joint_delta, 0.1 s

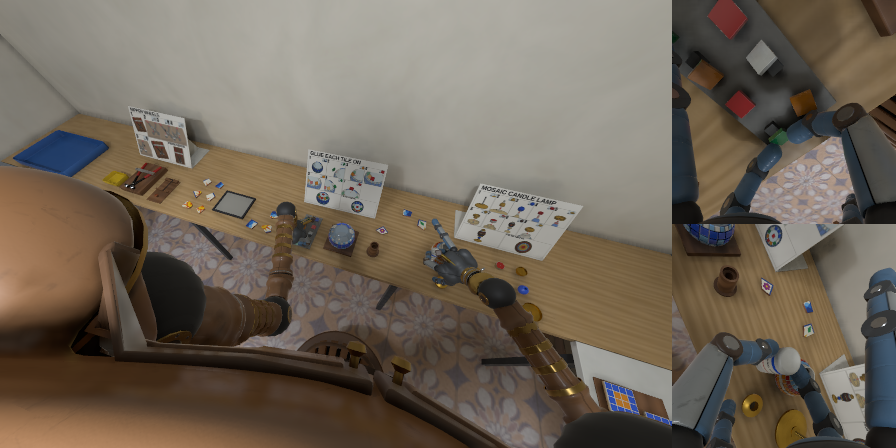R joints -77 -49 52 125 28 -42 101, 571 -228 253, 65 37 -67, 50 -87 0, 26, tips 0 -22 178, 127 0 173, 0 23 179, -116 0 177. L joints -25 6 46 85 -4 -89 71, 551 381 13, 0 0 -100, 4 -100 0, 16, tips 0 18 163, 143 0 161, 0 -17 162, -142 0 161. Torso joints 610. Base. Head 18 57. Camera 101 20 1040, 51 17 -84, 31 -95 0

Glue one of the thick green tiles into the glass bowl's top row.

R500500500500500500500485t500509495i503500498m500486492r500500500 L500500500500500500500484t500496499i501500499m500504498r499500498 B500500500 E499500
